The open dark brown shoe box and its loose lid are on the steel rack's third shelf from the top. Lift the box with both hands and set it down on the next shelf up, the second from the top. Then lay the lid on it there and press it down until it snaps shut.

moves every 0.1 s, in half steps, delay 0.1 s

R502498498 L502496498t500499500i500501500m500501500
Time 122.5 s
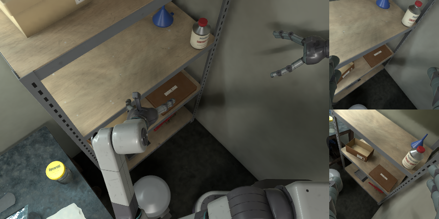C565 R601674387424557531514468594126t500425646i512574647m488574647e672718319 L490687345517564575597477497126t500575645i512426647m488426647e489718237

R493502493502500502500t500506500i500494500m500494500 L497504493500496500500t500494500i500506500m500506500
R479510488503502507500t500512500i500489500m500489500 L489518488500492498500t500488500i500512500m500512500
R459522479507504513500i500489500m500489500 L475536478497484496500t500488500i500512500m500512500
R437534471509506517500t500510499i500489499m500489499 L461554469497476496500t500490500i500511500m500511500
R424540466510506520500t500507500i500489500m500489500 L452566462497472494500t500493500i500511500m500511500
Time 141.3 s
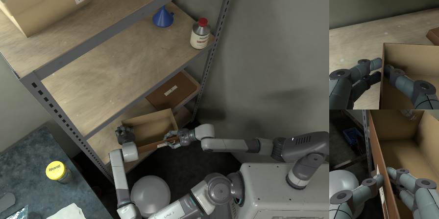C565 R509828361416555499491487599000t500493645i512508646m488507646e651799338 L449828379475559577596503529000t500505645i512491646m488491646e481765245

hold
hold
R512496479 L510494480e511512486
R523496459 L523494459e531526459
R538494434 L536494432502500500500e549526438
R548492413502500500500 L546492412e571528417
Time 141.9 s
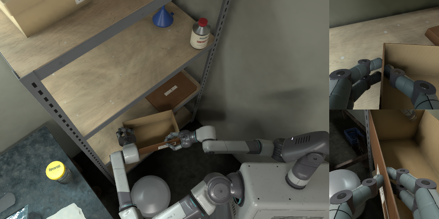C565 R511828355416555499491487599000t500493645i512508646m488507646e656804336 L452827374475558577596503529000t500505645i512491646m488491646e487769236

R553496404 L552494402e587530414
R551494407502498500500e544538473 L551494407502500500500e593524421
R541494427e532524477 L541496427e580518442
R529494448e521514482 L529496448e562518462
R515498473e508510490 L515498473e533514483
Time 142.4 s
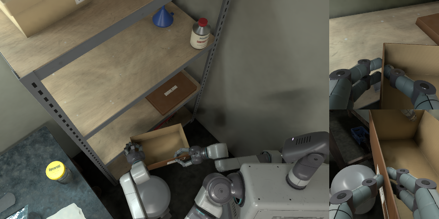C565 R523827333416555500490486598000t500493645i512508646m488507646e667813329 L464826351475557578596502529000t500505645i512491646m488491646e509775217

Re502502500
hold
hold
hold
hold
L502498498
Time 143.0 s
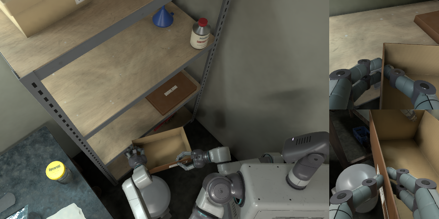C565 R524827331416555499490486598000t500493645i512508646m488507646e667814329 L465826349475558578596502529000t500505645i512491646m488491646e511775216

hold
L501498496
hold
Rt500514494i500488494m500488494
hold
R502494498 L502492500
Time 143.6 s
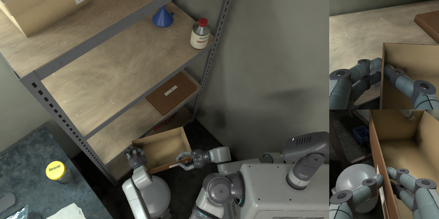C565 R524827331416555499490486598000t500493645i512507646m488507646e667814329 L465827349475558578596502529000t500505645i512491646m488491646e511775216

R502486498502500500500e498484498 L502484500502500500500e496498501
R502472498e499466496 L502470500e496490499
R502460498e501446494 L502460498e493482497
R502456498e502438491 L501454496e491476498
R502446498502500500500e501432494 L502444498e489470496
